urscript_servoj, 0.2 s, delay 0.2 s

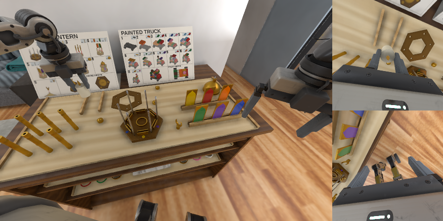R joints 113 55 -96 121 -73 94 -97, 359 -203 194, 0 0 -100, -31 -95 0, 110. L joints 115 76 -110 99 -92 87 -127, 443 433 152, 16 9 -98, 51 -86 0, 37. Torso joints 354. Base. Head 12 46. Camera 119 17 428, 68 14 -72, 21 -98 0
servoj([1.9638, 0.9677, -1.6819, 2.1113, -1.2720, 1.6369, -1.6854]) # right
rq_move(0) # right
servoj([2.0024, 1.3181, -1.9227, 1.7291, -1.6051, 1.5112, -2.2156]) # left
rq_move(170) # left
set_torso([0.354])
set_base([0.000, 0.000, 0.0000])
set_head([0.2094, 0.8011])

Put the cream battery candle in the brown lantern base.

servoj([1.9624, 0.9689, -1.6830, 2.1130, -1.2744, 1.6346, -1.6853]) # right
servoj([2.0398, 1.1953, -1.8509, 1.9092, -1.5220, 1.5996, -1.9579]) # left
rq_move(179) # left
set_torso([0.355])
set_base([0.000, 0.000, 0.0001])
set_head([0.2110, 0.8003])
